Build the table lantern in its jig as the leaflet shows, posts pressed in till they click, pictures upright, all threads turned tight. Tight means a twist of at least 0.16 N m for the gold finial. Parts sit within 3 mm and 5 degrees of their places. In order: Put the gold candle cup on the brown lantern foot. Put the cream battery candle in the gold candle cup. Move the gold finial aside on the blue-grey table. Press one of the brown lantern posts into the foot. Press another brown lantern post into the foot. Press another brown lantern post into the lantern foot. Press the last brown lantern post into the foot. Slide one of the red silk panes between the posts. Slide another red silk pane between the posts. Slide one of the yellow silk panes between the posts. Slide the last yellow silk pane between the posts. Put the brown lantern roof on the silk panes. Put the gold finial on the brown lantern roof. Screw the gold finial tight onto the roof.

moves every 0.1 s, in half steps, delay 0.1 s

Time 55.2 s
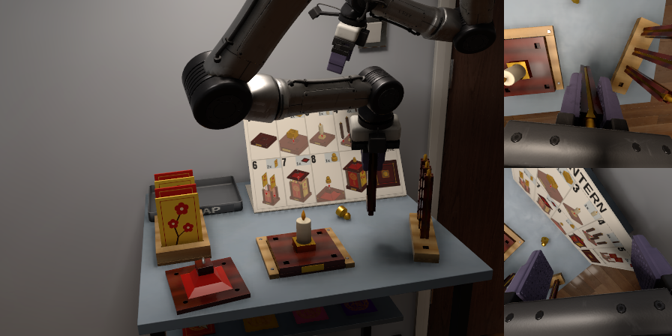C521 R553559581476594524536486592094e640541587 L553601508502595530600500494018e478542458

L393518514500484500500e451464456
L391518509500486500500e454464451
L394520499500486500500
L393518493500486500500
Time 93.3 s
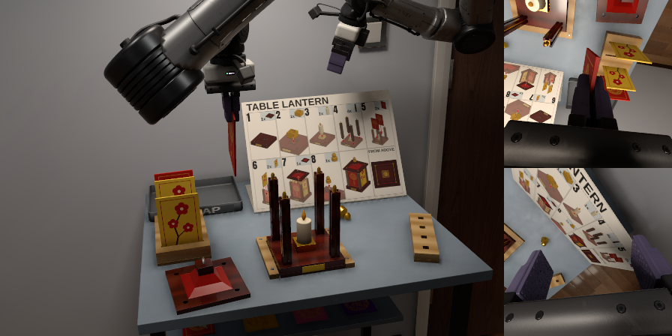C521 R553559581476594524536486592094e639542587 L489569498503600500404502471003e467532420

L559504476498430485500
L559504476496430484500
L559504476494430484500
L559504476493430483500
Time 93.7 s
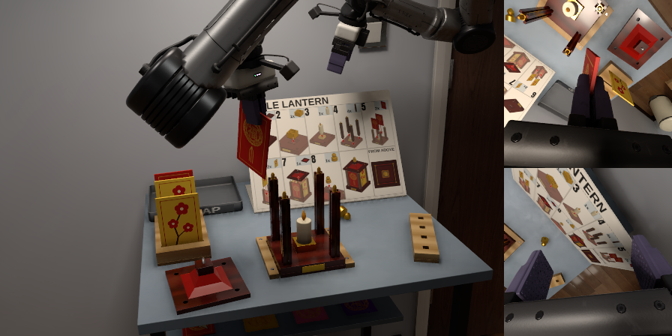C521 R553559581476594524536486592094e639542587 L501570493514599502431511428003e475538414

L559504476493430483500e540526472
L559504476491432483500
L558504476489432482500
L559504478485434481500
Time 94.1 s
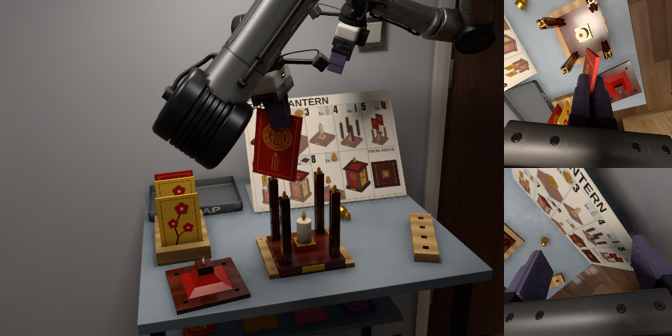C521 R553559581476594524536486592094e639542587 L514570488525597505476511404003e484544408

L556504479484438483500
L547502483486448485500
L534502485489460488500
L517500493493478494500
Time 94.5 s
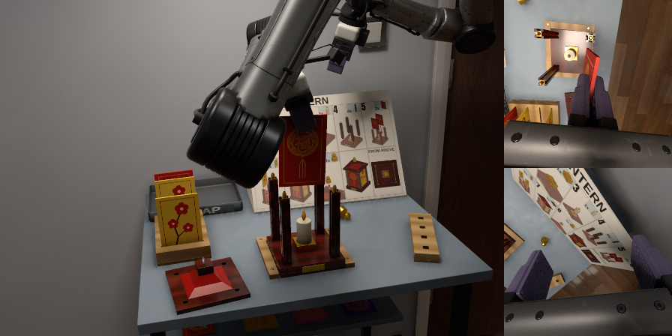C521 R553559581476594524536486592094e639542587 L523571484532594506512502401003e492548405

L507500498
hold
hold
L502506501501500498500
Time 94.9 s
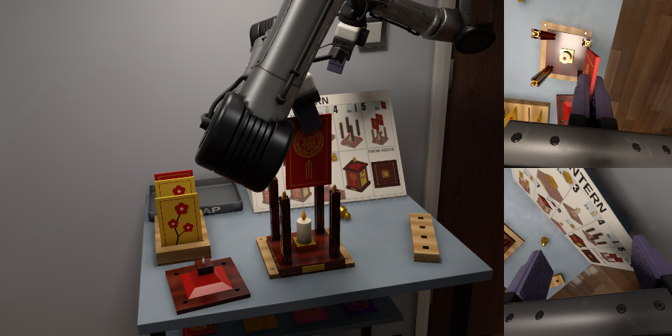C521 R553559581476594524536486592094e639542587 L524571484534594506518500402003e494549404

L504514501
L502518501
L502516499
L500516500
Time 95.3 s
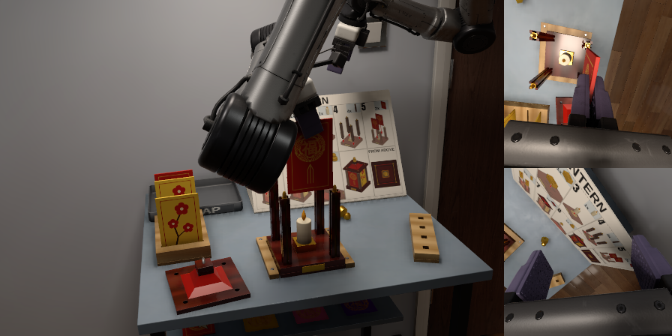C521 R553559581476594524536486592094e639542587 L525574484534594506518500402003e495549403

L500520500
L500534500
L501550498
L500566500
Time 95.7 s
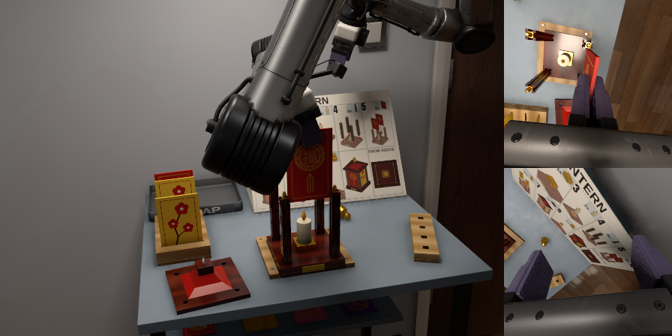C521 R553559581476594524536486592094e639542587 L525581484534594506518500402003e497550401

L500578500
L502584501
L502586501
L500580500
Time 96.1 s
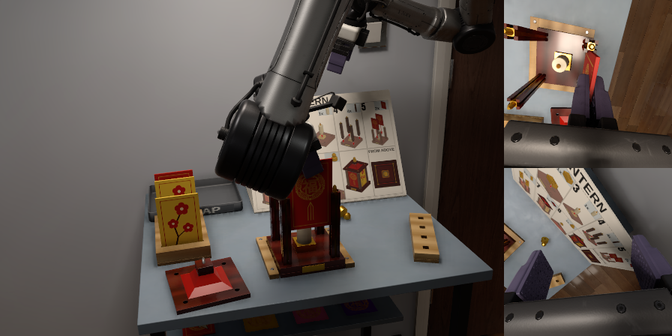C521 R553559581476594524536486592094e639542587 L525598484534594506518500402003e501551400

L500570500
L500552500
L500536500
L500526500
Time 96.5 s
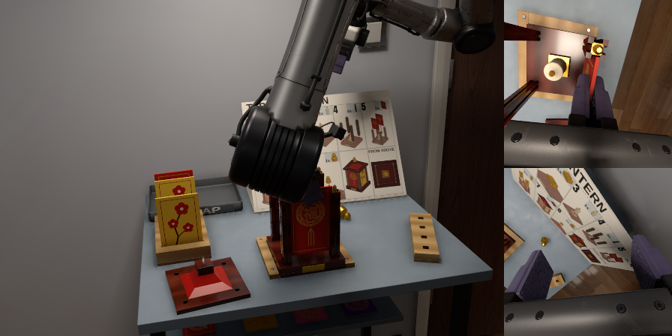C521 R553559581476594524536486592094e639542587 L525609484534594506518500402003e504553401

L502522501
L502514501
hold
L500504500
hold
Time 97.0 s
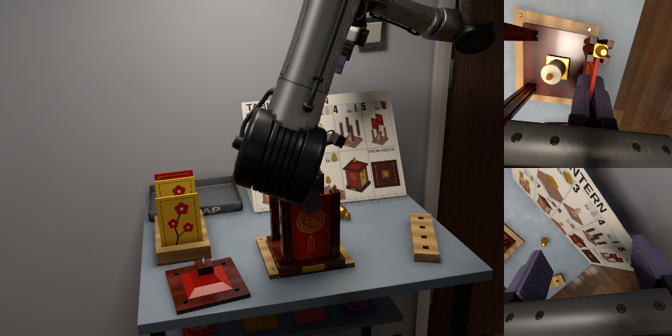C521 R553559581476594524536486592094e639542587 L525613484534594506518500402003e505553401

L500504500500500500525
hold
hold
hold
hold
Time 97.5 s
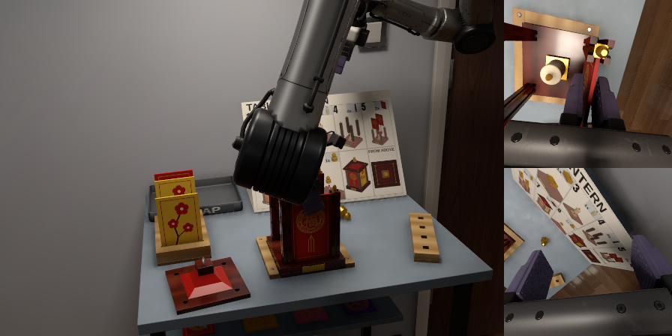C521 R553559581476594524536486592094e639542587 L525613484534594506518500402018e505554401

hold
hold
hold
L500472500e489492495
L500444500e481488492
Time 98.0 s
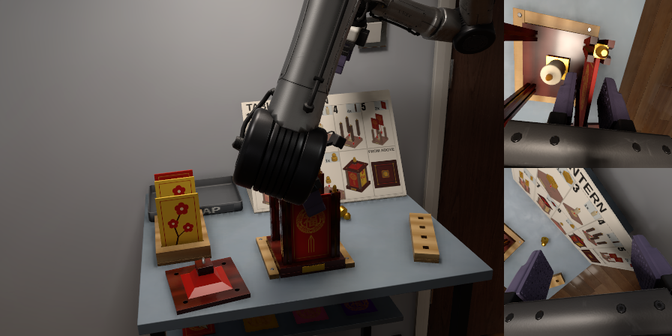C521 R553559581476594524536486592094e639542587 L525611484534594506518500402028e504553401

L494424505502504501500
L487424509505512504500
L469444520510532509500
L453472530512550514500
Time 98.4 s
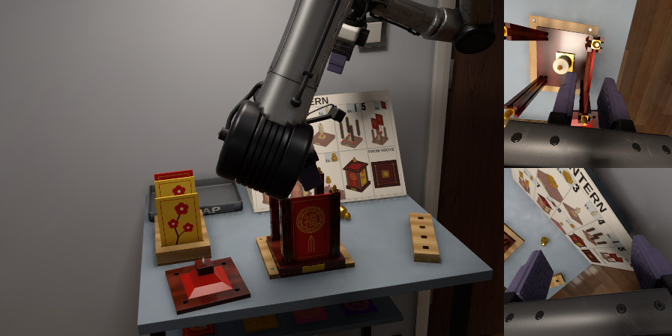C521 R553559581476594524536486592094e639542587 L522597486532595506507504400028e498550402

L442490539514560517500
L440498538516562517500
L438502538513566519500
L438504540511566518500
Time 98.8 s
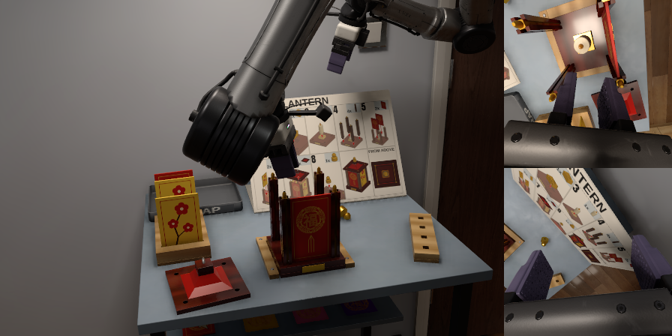C521 R553559581476594524536486592094e639542587 L510596494522597504462512408028e487548411

L437506542509568517500
L437506542507568517500
L438506540507570519500
L437506542505570518500
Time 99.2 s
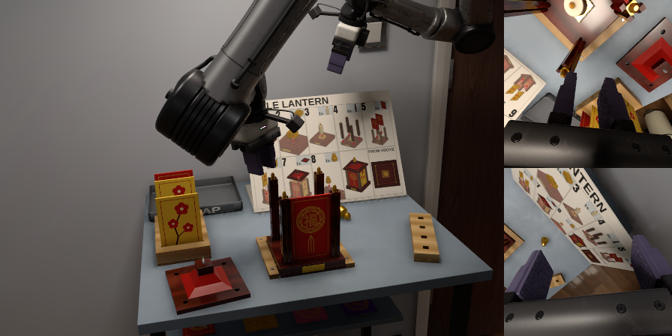C521 R553559581476594524536486592094e639542587 L497597502511599502421509439028e478544421

L437506542501568517500
L435506541499570516500
L437506542498570514500e464470550
L438506540498570514500e466468550
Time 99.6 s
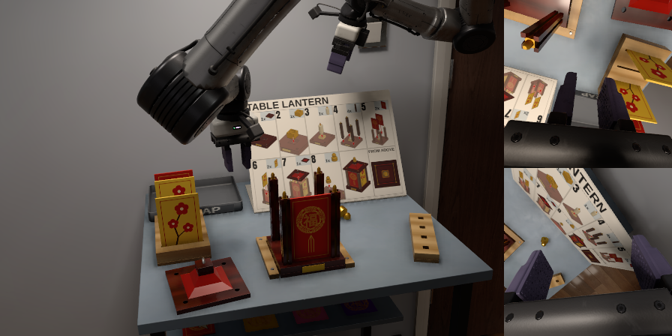C521 R553559581476594524536486592094e639542587 L483599511499600499401499485028e471538432

L437504542495570515500
L438504540493570517500
L437506542489570516500
L436506539488568513500
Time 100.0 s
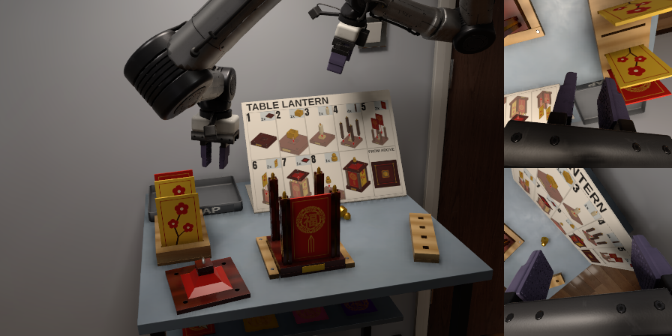C521 R553559581476594524536486592094e639542587 L470600520487599497407489535028e466532443

L437504542486568512500
L438504540485568514500
L440506540484566512500
L440508538482564511500
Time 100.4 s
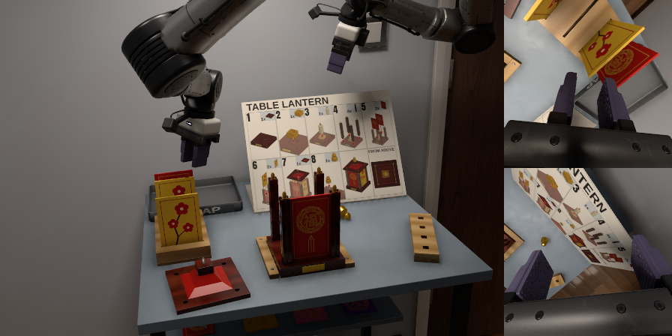C521 R553559581476594524536486592094e639542587 L457601528477597495436489576028e464527454

L443508537482562511500
L448510534480558511500
L456514528483548509500
L466516523488536507500
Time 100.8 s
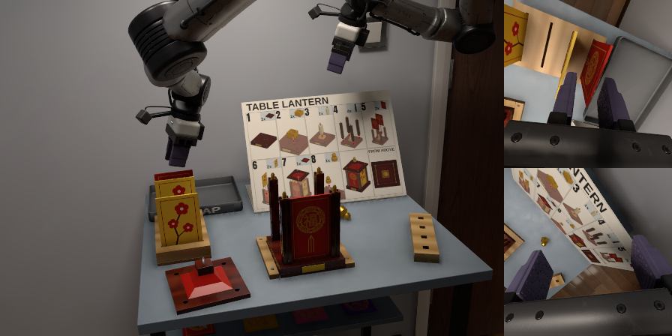C521 R553559581476594524536486592094e639542587 L446604535468594493472497596028e465524465

L482512511493520504500
hold
L499500502
hold
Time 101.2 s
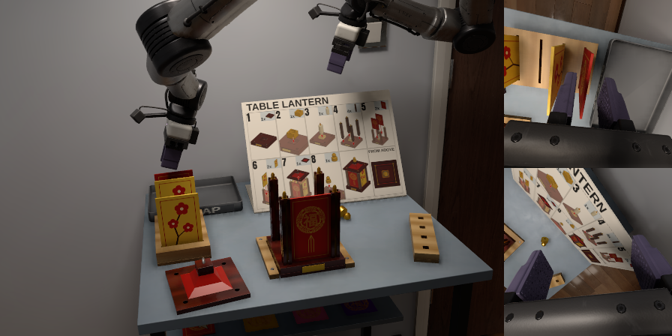C521 R553559581476594524536486592094e639542587 L444605537465594493481500598028e466524468

L500500500
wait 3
L501502498
hold
hold
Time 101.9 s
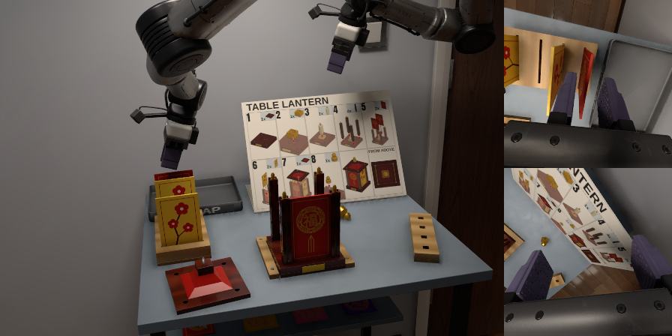C521 R553559581476594524536486592094e639542587 L444605537465594493481500598028e466524468

hold
L502522501498502499500
L504544501
L506554502498500499500
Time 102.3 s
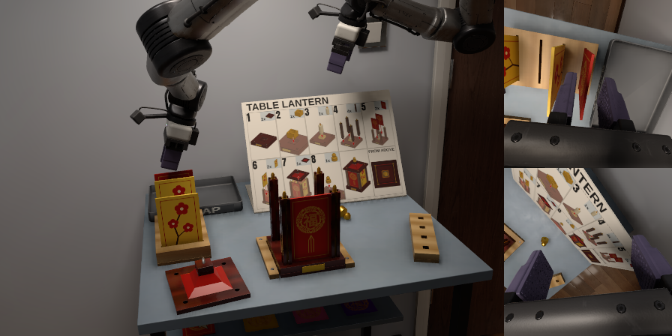C521 R553559581476594524536486592094e639542587 L444608537466594493481501598028e468526470

L503546503
L500528500
hold
hold
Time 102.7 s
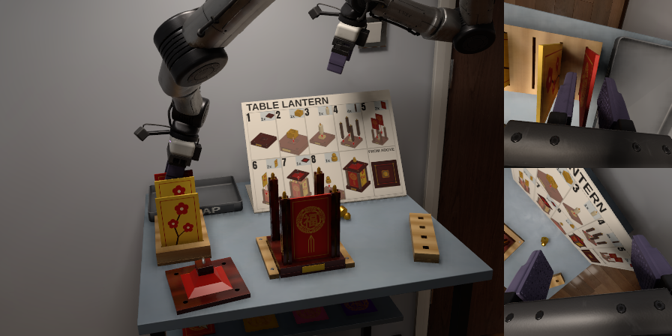C521 R553559581476594524536486592094e639542587 L444616537466594492481501598028e472529472

L499500502500500500472
L499500502
hold
hold
